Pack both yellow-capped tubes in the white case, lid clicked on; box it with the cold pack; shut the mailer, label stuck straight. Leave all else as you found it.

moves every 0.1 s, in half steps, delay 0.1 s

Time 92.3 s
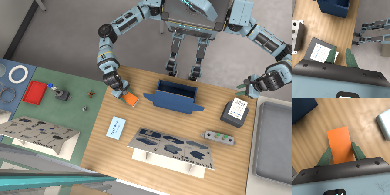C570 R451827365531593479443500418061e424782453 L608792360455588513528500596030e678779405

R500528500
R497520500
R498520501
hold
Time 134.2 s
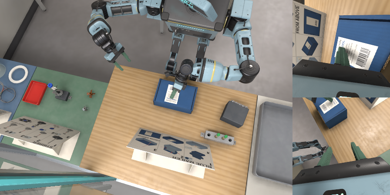C570 R452788402549579464441500420060e412774492 L519811361464577448522561576000e615766377

L507518521
L501516504
L500508503
L500500503
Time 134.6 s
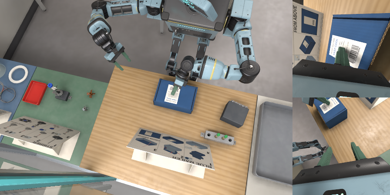C570 R452788402549579463441500420060e412774492 L520813365464577447521562576000e616767377

L501492507
L507490531
L513496554
L511508542
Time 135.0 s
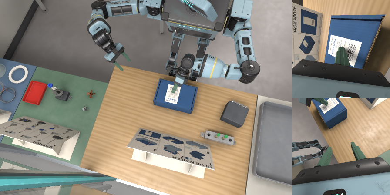C570 R452788402549579464441500420060e412774492 L522812370464577448522561576000e616766377

L505518519
L501516504
L500508503
L500500503
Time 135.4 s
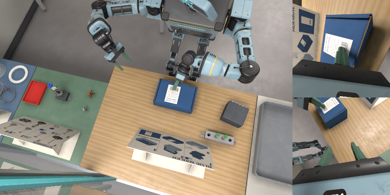C570 R452788402549579463441500420060e412774492 L523813374464577447521562576000e616767377

L500492503e498486501
L498490501
hold
L502500499
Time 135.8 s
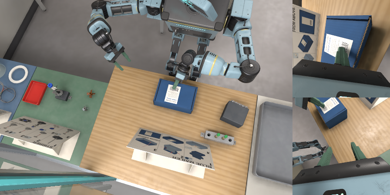C570 R452788402549579463441500420060e412774492 L523812374464577448522561576000e616765377

hold
L503496500500500500540
L510478502500500500540
L524460504500500500540
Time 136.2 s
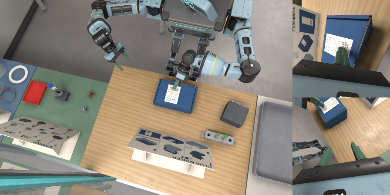C570 R452788402549579464441500420060e412774492 L523811374464577448522561576006e616765377

L552452494500500500537
L579454479
L594458469
L598460468e611486528
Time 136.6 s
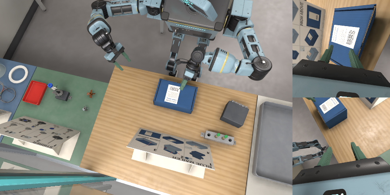C570 R452788402549579463441500420060e412774492 L536801371464577448522561576051e628761378

L597460470e609486535
L595458471500500500500e605490546
L592460471
L587464470
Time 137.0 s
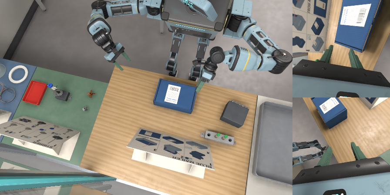C570 R452788402549579463441500420060e412774492 L557792365464577448522561576051e652758386

L568474475
L546484483
L522492492
hold
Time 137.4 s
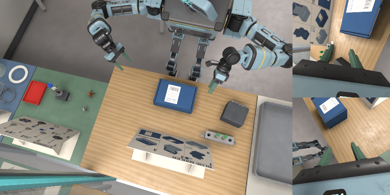C570 R452788402549579463441500420060e412774492 L571787360464577448522561576051e666759394

hold
hold
hold
hold
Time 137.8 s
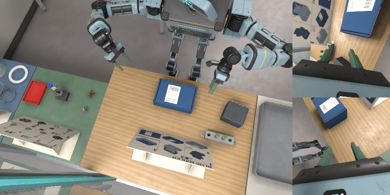C570 R452788402549579464441500420060e412774492 L571787360464577448522561576051e666759395

hold
hold
hold
hold
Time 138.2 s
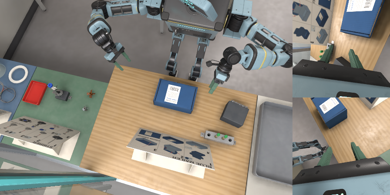C570 R452788402549579464441500420060e412774492 L571787360464577448522561576051e666759395

done
